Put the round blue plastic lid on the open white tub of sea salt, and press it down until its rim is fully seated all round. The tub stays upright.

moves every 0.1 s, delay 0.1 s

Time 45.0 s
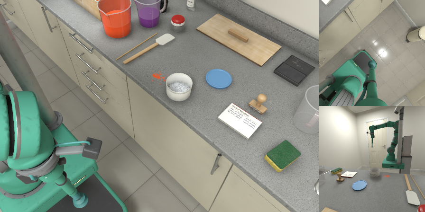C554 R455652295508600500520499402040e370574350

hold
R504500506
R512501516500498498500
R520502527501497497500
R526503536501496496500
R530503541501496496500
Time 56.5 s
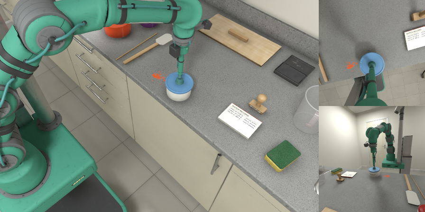C554 R517694417501600501564500423000e437593368

R500504499
R500498499
R500494500
R500493500
hold
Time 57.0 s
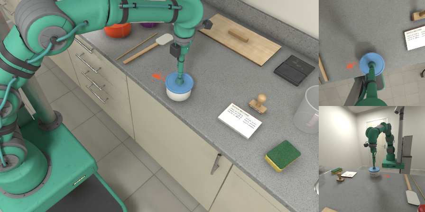C554 R517693417500600500564500423000e437593368

hold
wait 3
R500498499
hold
hold
hold
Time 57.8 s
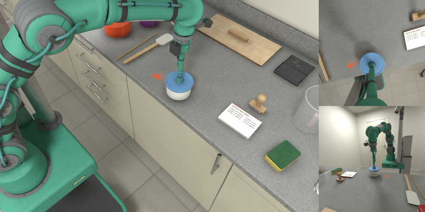C554 R517692416500600500564500423000e437592368

R500502500
R500505500
R500505499
R500503499500500500530
R500502499
hold
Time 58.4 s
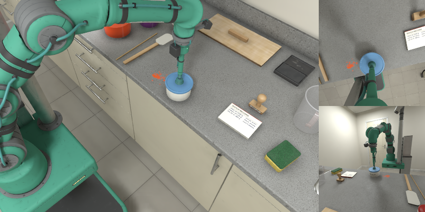C554 R517694416500600500564500423000e437592368

hold
hold
hold
hold
R499499499
R499496499
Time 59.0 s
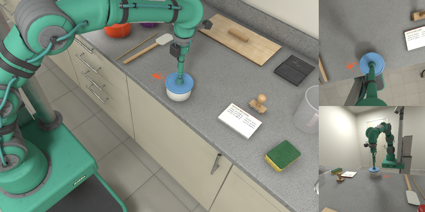C554 R517694417500600500564500423040e437592368

R499490499
R498483499501500499500
R497474498504500494500
R496468497507500489500
R494467495508500487500
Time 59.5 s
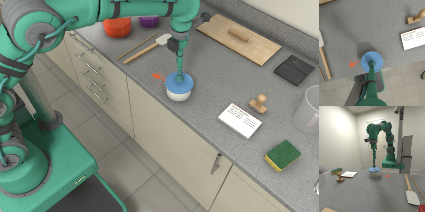C554 R516684416507600504564499423040e433589365

R492469494508500487500
R490472494508500488500
R490476494507500490500
R493486495504500494500
hold
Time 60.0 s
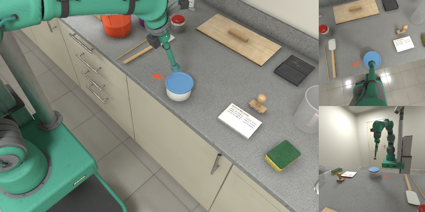C554 R512670413529594518563496422040e411578351

hold
hold
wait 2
R499498499
hold
R499498499
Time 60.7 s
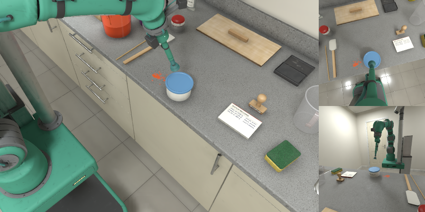C554 R511670413529594518563495422040e409578350

hold
hold
hold
hold
hold
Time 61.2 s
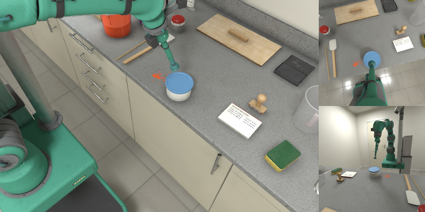C554 R511669413529594518563495422040e409578350

hold
hold
hold
hold
hold
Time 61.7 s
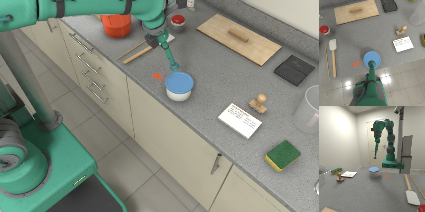C554 R511669413529594518563495422040e409578350

done
